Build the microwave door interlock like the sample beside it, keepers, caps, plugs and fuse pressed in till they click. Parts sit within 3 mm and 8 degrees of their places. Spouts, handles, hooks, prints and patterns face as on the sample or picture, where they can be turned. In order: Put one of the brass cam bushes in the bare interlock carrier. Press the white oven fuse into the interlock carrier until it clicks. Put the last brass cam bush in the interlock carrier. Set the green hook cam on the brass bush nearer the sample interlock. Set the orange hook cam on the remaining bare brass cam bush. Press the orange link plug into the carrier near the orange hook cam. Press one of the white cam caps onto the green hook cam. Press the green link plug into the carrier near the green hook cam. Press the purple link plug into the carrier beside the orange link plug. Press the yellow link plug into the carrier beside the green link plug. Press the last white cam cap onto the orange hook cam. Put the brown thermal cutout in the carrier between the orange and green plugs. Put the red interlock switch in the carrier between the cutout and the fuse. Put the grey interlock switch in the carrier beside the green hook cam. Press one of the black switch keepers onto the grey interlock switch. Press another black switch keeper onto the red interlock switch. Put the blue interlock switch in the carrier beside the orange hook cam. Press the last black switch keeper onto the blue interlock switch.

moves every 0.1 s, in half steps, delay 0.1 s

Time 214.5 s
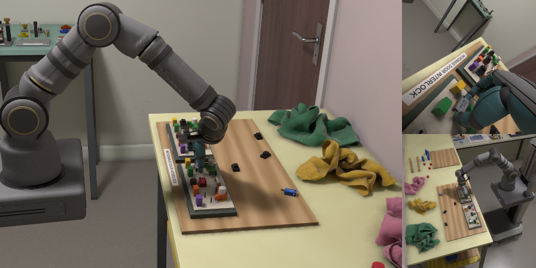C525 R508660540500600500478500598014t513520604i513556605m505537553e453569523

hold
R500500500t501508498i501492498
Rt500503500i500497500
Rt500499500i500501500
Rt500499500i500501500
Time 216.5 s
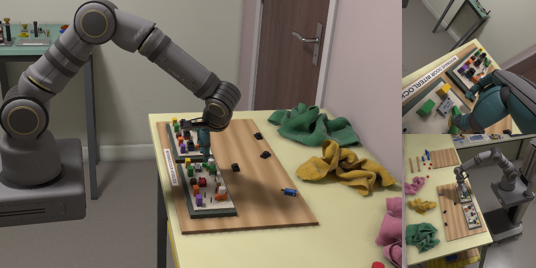C525 R514649542500600500480500598021t513516605i513561605m505537557e454569523

R606516540500510500500
R590538533500510500500
R558550520500510500500m500500501
R531552511502510498500m500500501
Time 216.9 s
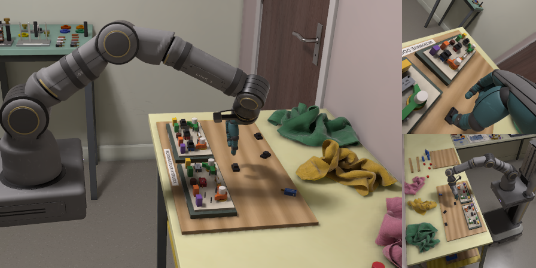C525 R532652549499600500486500599020t513516605i513561605m505537561e465583525

R512536503
hold
R500504500
hold
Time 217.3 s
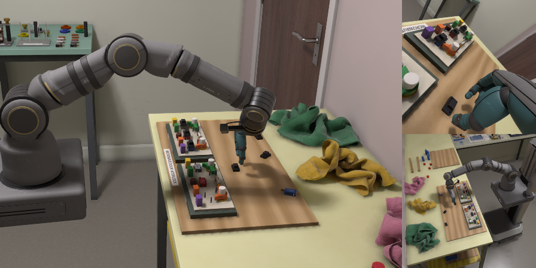C525 R534658549500600500489500599020t513516605i513561605m505537562e466585525

hold
R492510503500496500500t500503500i500497500
R486518503500492500500t500502500i500498500
R486522503t500508499i501493499m500500499
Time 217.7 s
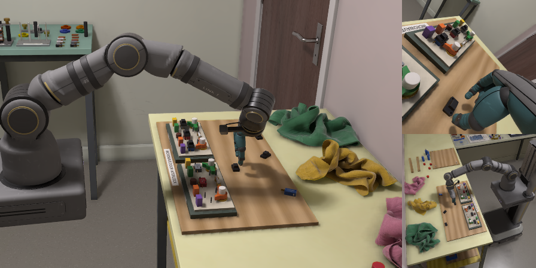C525 R533660550500600500487500599017t513518605i513560605m505537562e466585525

R492518501t500503500i500497500m500500501e501506510
R496516500t500505499i500495499m500499500e503508510
R498514500t500499500i500501500m500500501e503506506
R500510498t500505499i500496499m500500499
